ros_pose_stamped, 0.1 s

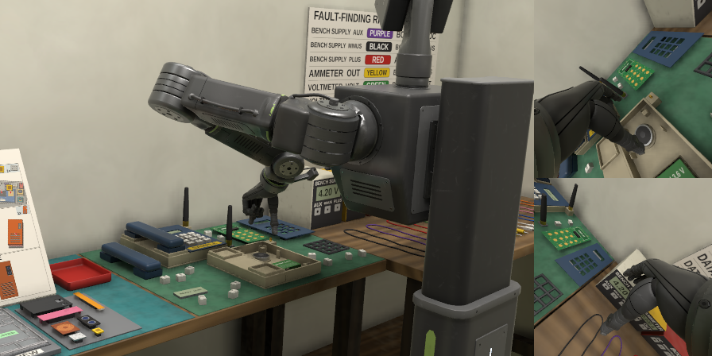R 429 -281 177, 0 0 -100, 98 17 0, 81, tips 13 -10 103, 18 89 104, 3 90 105, -11 90 102, -24 88 86. L 403 30 83, -1 0 -100, -99 14 1, 57, tips 12 8 104, 12 -86 105, 5 -37 62, -8 -34 56, -18 -33 50. Base. Camera -717 1120 526, 70 -68 -21, -69 -72 5
right_pose: {position: {x: 0.4286, y: -0.2810, z: 0.1767}, orientation: {x: 0.643, y: 0.766, z: 0.002, w: 0.001}}
right_gripper: {position: 0.0806}
right_thumb: {thumb_x: 0.0125, thumb_y: -0.0103, thumb_z: 0.1033}
right_index: {index_x: 0.0177, index_y: 0.0890, index_z: 0.1043}
right_middle: {middle_x: 0.0033, middle_y: 0.0895, middle_z: 0.1053}
right_ring: {ring_x: -0.0105, ring_y: 0.0899, ring_z: 0.1022}
right_little: {little_x: -0.0237, little_y: 0.0879, little_z: 0.0858}
left_pose: {position: {x: 0.4029, y: 0.0299, z: 0.0832}, orientation: {x: 0.657, y: -0.754, z: -0.001, w: 0.004}}
left_gripper: {position: 0.0566}
left_thumb: {thumb_x: 0.0124, thumb_y: 0.0077, thumb_z: 0.1040}
left_index: {index_x: 0.0123, index_y: -0.0862, index_z: 0.1047}
left_middle: {middle_x: 0.0050, middle_y: -0.0367, middle_z: 0.0624}
left_ring: {ring_x: -0.0080, ring_y: -0.0338, ring_z: 0.0556}
left_little: {little_x: -0.0176, little_y: -0.0326, little_z: 0.0501}
base: {forward: 0.0000, left: 0.0000, turn_left: 0.000}

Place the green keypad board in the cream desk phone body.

right_pose: {position: {x: 0.4274, y: -0.2804, z: 0.1681}, orientation: {x: 0.642, y: 0.766, z: 0.001, w: 0.001}}
left_pose: {position: {x: 0.4312, y: -0.0086, z: 0.0852}, orientation: {x: 0.512, y: -0.859, z: 0.002, w: 0.002}}
left_gripper: {position: 0.0565}
left_thumb: {thumb_x: 0.0125, thumb_y: 0.0070, thumb_z: 0.1041}
left_index: {index_x: 0.0122, index_y: -0.0857, index_z: 0.1050}
left_middle: {middle_x: 0.0050, middle_y: -0.0366, middle_z: 0.0626}
left_ring: {ring_x: -0.0081, ring_y: -0.0339, ring_z: 0.0551}
left_little: {little_x: -0.0174, little_y: -0.0326, little_z: 0.0502}
base: {forward: 0.0001, left: -0.0001, turn_left: 0.000}
